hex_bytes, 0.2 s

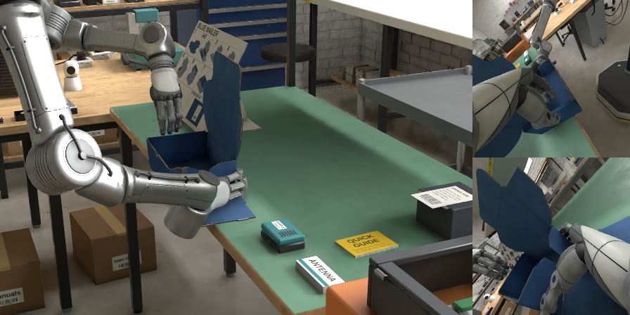R -95 656 1647, -39 7 92, 92 5 39, 104, tips 6 -39 115, 25 142 112, 6 143 112, -11 144 108. L -197 589 1837, 0 100 0, -32 0 95, 33, tips 15 -26 134, 25 -76 135, 6 -75 135, -11 -76 132. Base. Camera 1477, -1 35 94, 100 2 0

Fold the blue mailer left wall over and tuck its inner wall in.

80080080080080080000080080080080080080080080080080080080073A8B17E2800800800AE5800800800800800800800800800800800800800800800
